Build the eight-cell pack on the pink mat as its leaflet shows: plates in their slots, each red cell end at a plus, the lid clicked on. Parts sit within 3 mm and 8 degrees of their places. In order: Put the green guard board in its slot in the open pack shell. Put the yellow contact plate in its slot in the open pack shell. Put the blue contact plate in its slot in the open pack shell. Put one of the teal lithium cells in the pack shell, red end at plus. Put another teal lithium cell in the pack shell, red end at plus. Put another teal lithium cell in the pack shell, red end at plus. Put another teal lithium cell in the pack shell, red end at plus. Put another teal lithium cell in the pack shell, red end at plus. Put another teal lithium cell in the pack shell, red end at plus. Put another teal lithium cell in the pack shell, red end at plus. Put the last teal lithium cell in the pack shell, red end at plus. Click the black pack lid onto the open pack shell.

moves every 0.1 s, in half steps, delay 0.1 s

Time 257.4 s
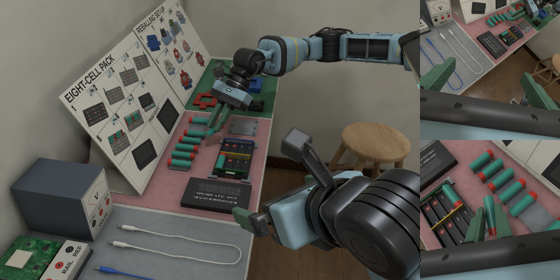C535 R501645467455572448422496562017e594610531 L522592344470559574590491544110e588609272

R522500474502464500500
R522502476502464500500
R520506476500462502500
R520508476500464502500
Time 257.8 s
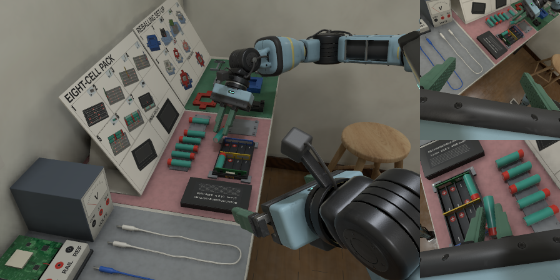C535 R506645461470573438408494538017e592611528 L522592344470559574590491544110e588609272

R516512481500472500500
R511512487502480500500
R505508494500490500500
R504502498500496500500
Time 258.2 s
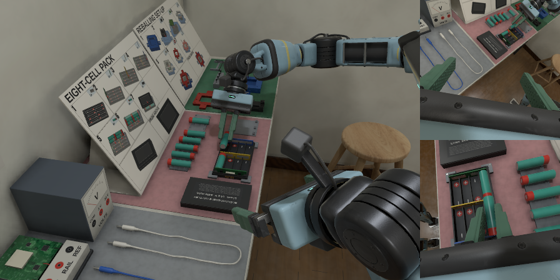C535 R509647458480573434403494523017e590613526 L522592344470559574590491544110e588609272

hold
R500500500
hold
R498504500
R498508500
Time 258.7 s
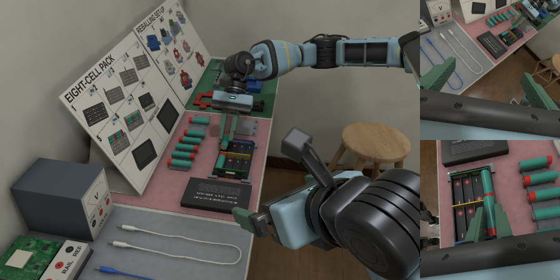C535 R509648458480573434403494522017e590613526 L522592344470559574590491544110e588609272

R500516500
R500522500
R500520500
R500514500
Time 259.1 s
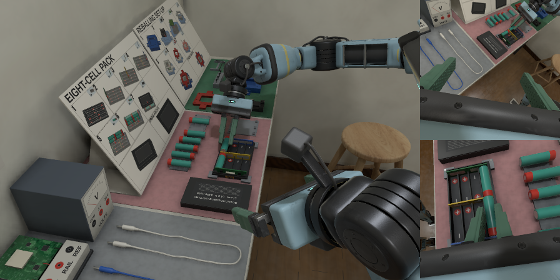C535 R508652458480573434403494522017e590615525 L522592344470559574590491544110e588609272

hold
R500502502
hold
R500500500
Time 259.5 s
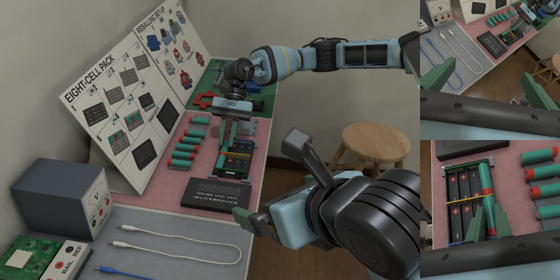C535 R508653458480573434403494522017e590615525 L522592344470559574590491544110e588609272

hold
R500500500500500502515
R500500500500500502510
hold
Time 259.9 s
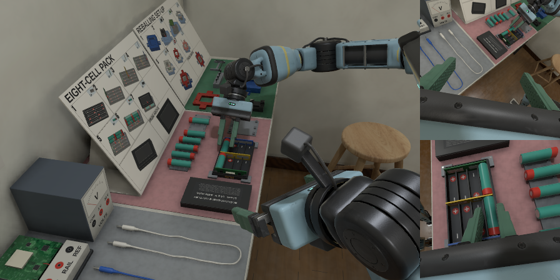C535 R508653458480573434403493522028e590615525 L522592344470559574590491544110e588609272

hold
R500496500500502498500
R500480500500508498500
R496462500500518500500
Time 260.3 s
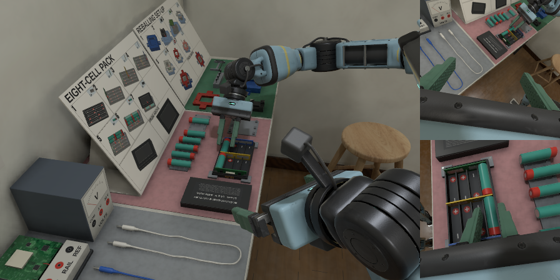C535 R508650458477573435404494527027e590614526 L522592344470559574590491544110e588609272

R488464501500528500500
R482476501498534500500
R478488502498536500500e503480510
R476492502498538500500e500482506
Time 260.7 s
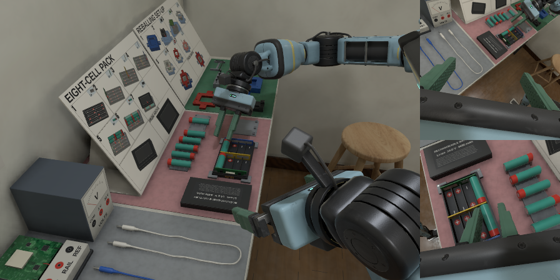C535 R505645458464572441412495548027e592610529 L522592345470559574590491544110e588609272

R474494502498538500500
R474498502498536498500
R474496502498536498500
R474496502498538500500
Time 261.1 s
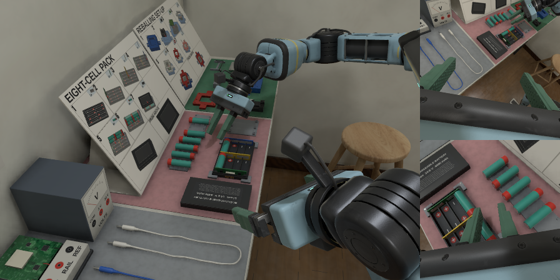C535 R499644459448572454431497573027e591608528 L522592344470559574590491544110e588609272

R474498502498538500500
R476500502498538500500
R476500504500538500500
R474500504500538498500
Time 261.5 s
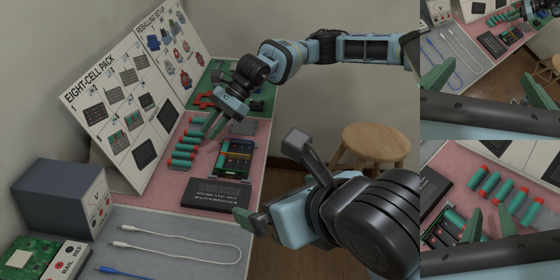C535 R494644459438572468452498588027e588609525 L522592345470559574590491544110e588609272

R474498504498538498500
R474498504498538500500
R476500504498538500500
R476500502498536500500e473496468
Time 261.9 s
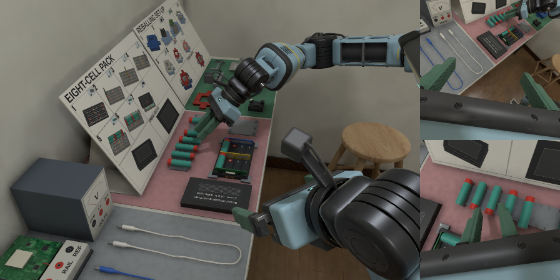C535 R488644460433572486479499598027e583610519 L522592345470560574590491544110e588609272

R476500502498536500500
R476498504498538500500
R476504504500538498500
R478508504500536498500
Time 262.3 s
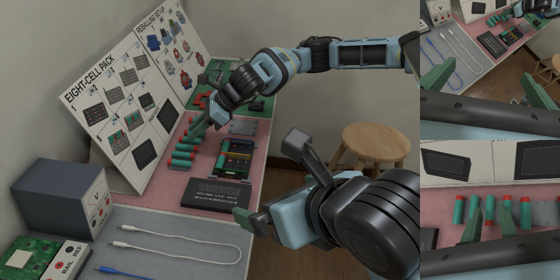C535 R483645461432573504507501600027e577609511 L522592345470560574590491544110e588609272

R482512501500530500500
R488514501500520500500
R494508500500510500500
hold
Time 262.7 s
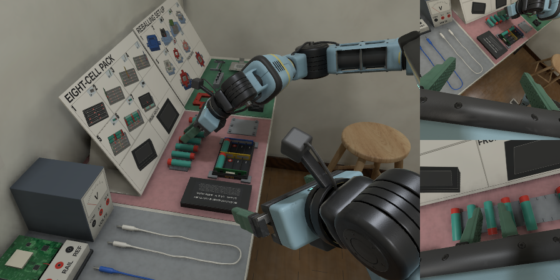C535 R480647461434573515523501597027e574610504 L522592344470560574590491544110e588609272

R500500500
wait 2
R500504494
R499506490500498500500
R499510492
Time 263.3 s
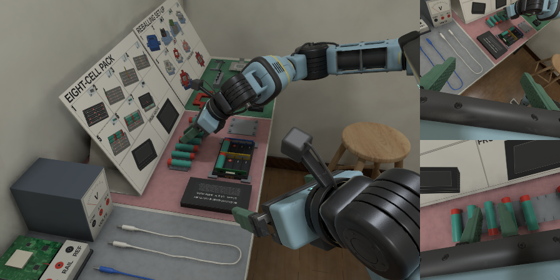C535 R480648460434573514522501597027e574611504 L522592344470559574590491544110e588609272

R500516498
R500522500
R500524500
R500520500
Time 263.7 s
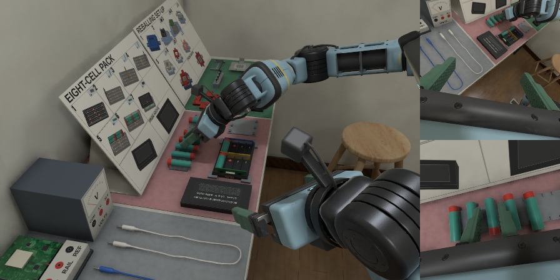C535 R480652460434573514522501597027e574613503 L522592344470559574590491544110e588609272

R500514500
hold
hold
hold
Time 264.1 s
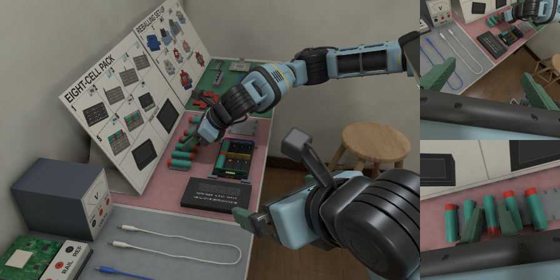C535 R480654460434573514522501597027e574614503 L522592344470559574590491544110e588609272

R500500500500500500473
hold
hold
hold
R500488500500496500500
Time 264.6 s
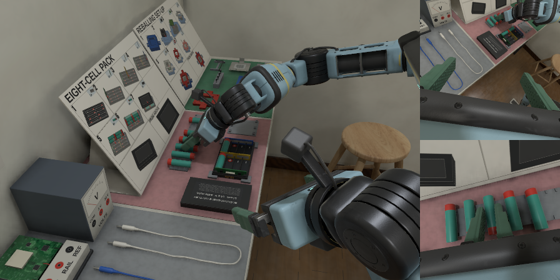C535 R480654460434573514522501597017e574614503 L522592344470559574590491544110e588609272

R500468498502488502500
R505460494504478502500
R513468489504468504500
R519480486504464504500
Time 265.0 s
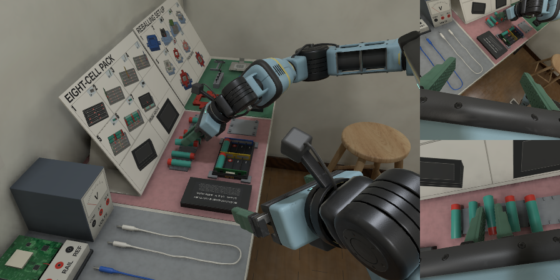C535 R481648459431572507510499599017e576611508 L522592344470559574590491544110e588609272

R523490484506462503500
R525494482506462503500
R525498482506464503500e519490533
R525498482506464503500
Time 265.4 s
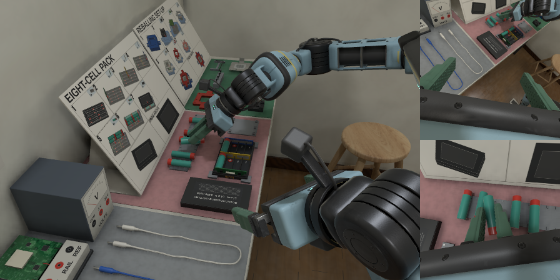C535 R486645455429570489479494597017e580610515 L522592344470559574590491544110e588609272

R527498482506462503500
R527500482504462504500
R527500484504464504500
R527502484506464503500
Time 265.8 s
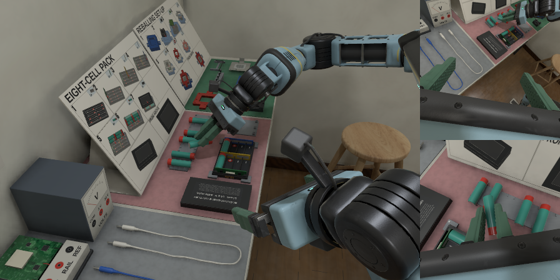C535 R492645451432568474456489589017e584608521 L522592344470559574590491544110e588609272

R527500482506464503500
R527500482506462503500
R527500482506462503500
R527500484506462503500
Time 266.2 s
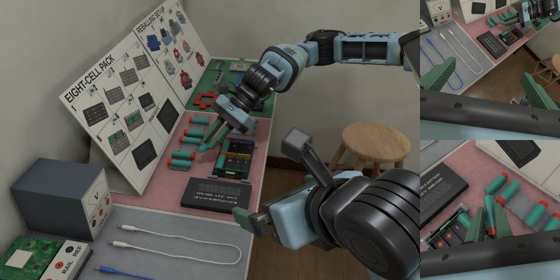C535 R498645448439568459433483572017e587607524 L522592344470559574590491544110e588609272

R529500484506462503500
R529500484506462503500
R527500484504464504500e502490506
R527502484506464503500
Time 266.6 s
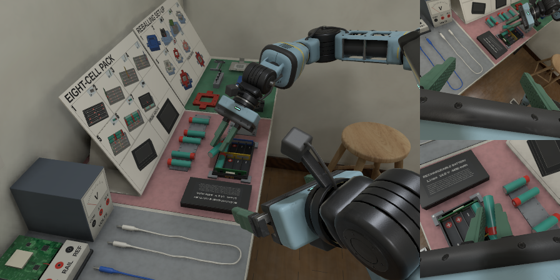C535 R504645444450568446416478550017e588605526 L522592344470559574590491544110e588609272

R529506484506464503500
R525510484504466504500
R519514488504474502500
R511512493502486502500
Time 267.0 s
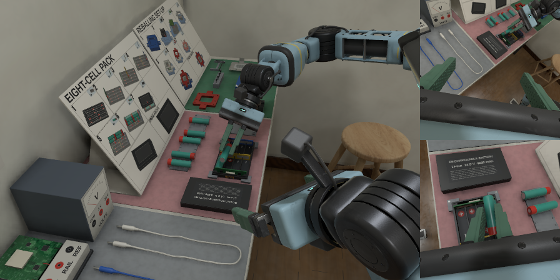C535 R510647440464569438407473525017e587606526 L522592345470559574590491544110e588609272

R506506498
R502500500500498500500
hold
hold
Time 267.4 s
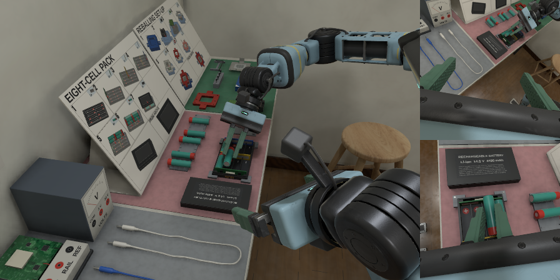C535 R511647440465569437406473522017e588607526 L522592344470559574590491544110e588609272

R498502502
R500506502
R500514500
R500520500
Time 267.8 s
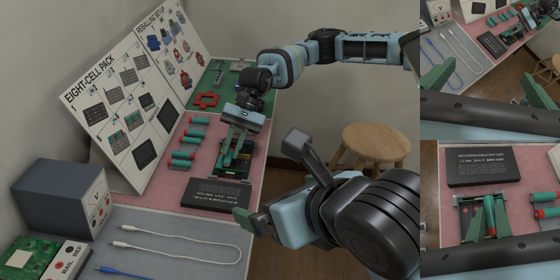C535 R510649440465569437406473522017e588608525 L522592344470559574590491544110e588609272

R500518500
R502512500
R500508500
R500502500
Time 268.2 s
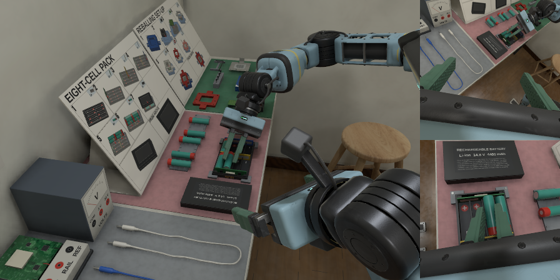C535 R510652440465569437406473522017e588609525 L522592344470559574590491544110e588609272

hold
hold
R500500500500500500515
R500500500500500500510
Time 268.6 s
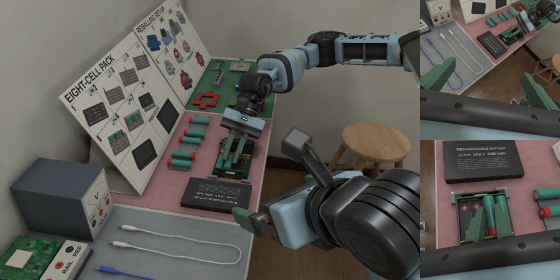C535 R510652440465569437406473522032e588609525 L522592344470559574590491544110e588609272

hold
hold
R500496500500502500500
R498480500500508500500
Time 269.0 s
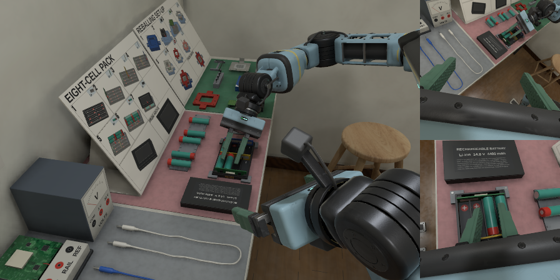C535 R510652440465569437406473522027e588609525 L522592344470559574590491544110e588609272

R496466502498518498500
R488466505496528496500
R480478506494534497500
R475486508494536497500
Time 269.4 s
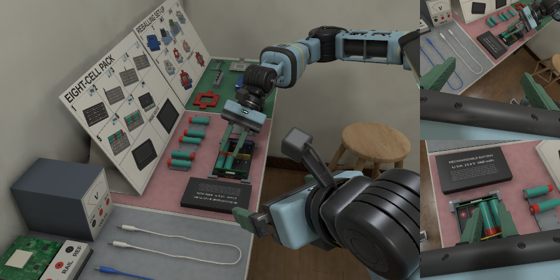C535 R508645441455568443412476541027e588605526 L522592344470559574590491544110e588609272

R473494508494536497500
R471496510494538497500
R471498510494538497500e489498489
R471498510494538497500
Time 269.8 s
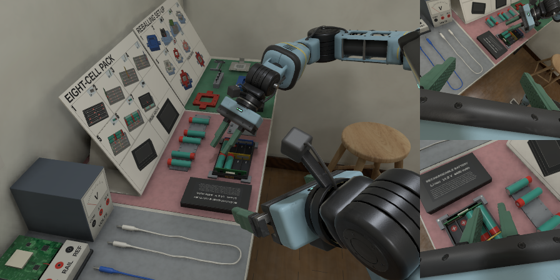C535 R501644444441568456428482567027e586605525 L522592345470559574590491544110e588609272

R471498510494538497500
R471498510494536497500
R471498512494536497500
R473500512494538497500
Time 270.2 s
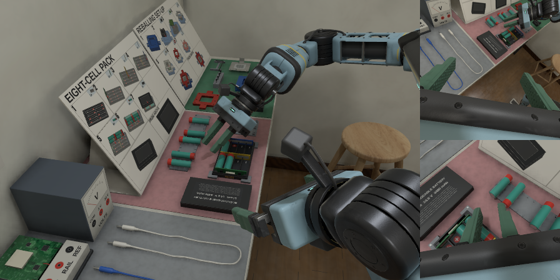C535 R495644446434568468446487583027e583607520 L522592344470560574590491544110e588609272

R473500510494538497500
R471498510494536497500
R473498510494536497500e479500470
R473500512494538497500e479498468
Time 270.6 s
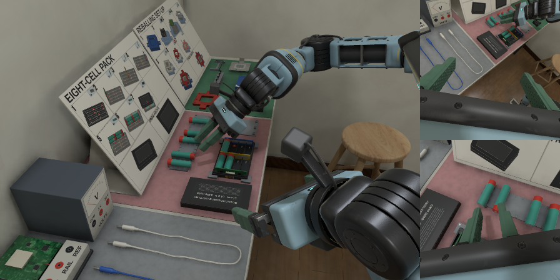C535 R489644448429569484471493596027e579609514 L522592344470560574590491544110e588609272

R473500512496538496500
R473500512496536496500
R473500512494536497500
R473504512494538497500
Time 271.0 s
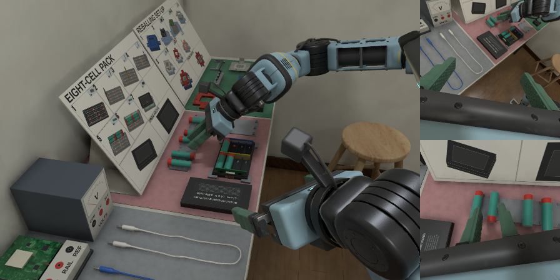C535 R483644451430571501499498600027e575609506 L522592344470560574590491544110e588609272

R475510510494536497500
R481512508496528496500
R487512507498520498500
R494508504
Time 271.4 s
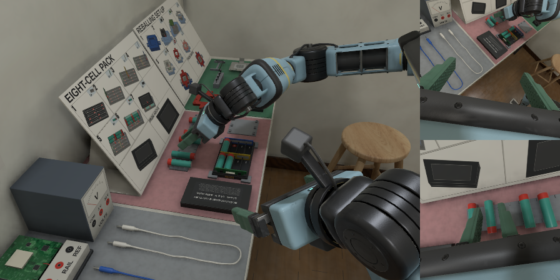C535 R478646453433573514521501598027e571610498 L522592344470560574590491544110e588609272

R498504502500502500500
hold
hold
R499502492
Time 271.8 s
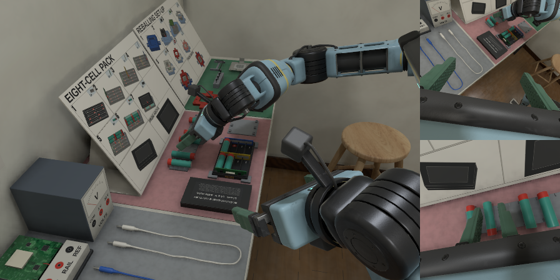C535 R478647453433573514522501597027e571610497 L522592344470559574590491544110e588609272

R497506488
R497512490
R500516498
R500520500
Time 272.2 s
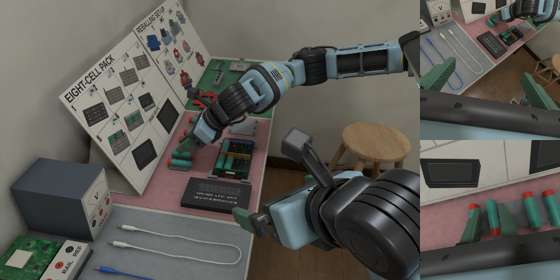C535 R478649451434573514522501597027e571611496 L522592344470559574590491544110e588609272

R500522502
R500520500
R500514500
hold
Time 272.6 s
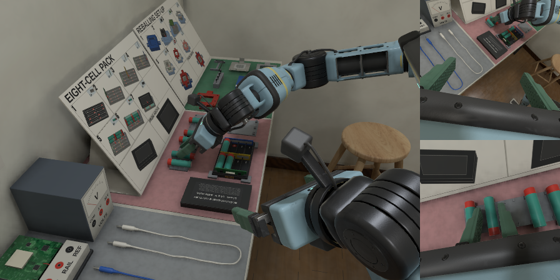C535 R478654451434573514522501597027e571613495 L522592344470559574590491544110e588609272

R500502500
hold
hold
R500500500500500500473
hold
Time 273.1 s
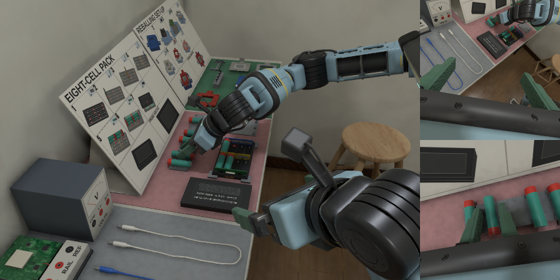C535 R478654451433573514522501597019e571613495 L522592344470559574590491544110e588609272

hold
hold
R500488500500496502500
R502468500502488502500
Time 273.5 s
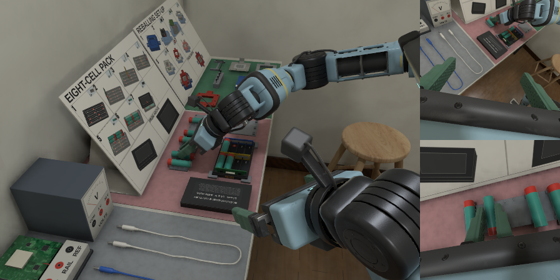C535 R478653451433573514521501598017e571613496 L522592344470559574590491544110e588609272

R506460502504478502500
R516470501504468504500
R524480502506464503500
R528488504506464503500e525488556
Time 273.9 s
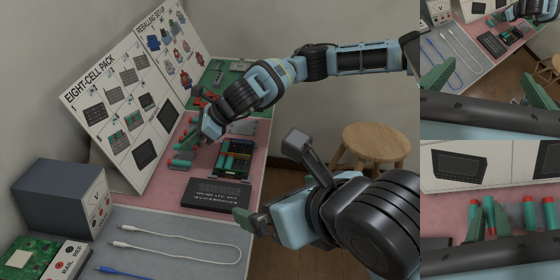C535 R482646451429571499496497600017e574610505 L522592345470559574590491544110e588609272

R528494504506464503500
R528498504506462503500
R530500504504462504500
R533500505504462504500
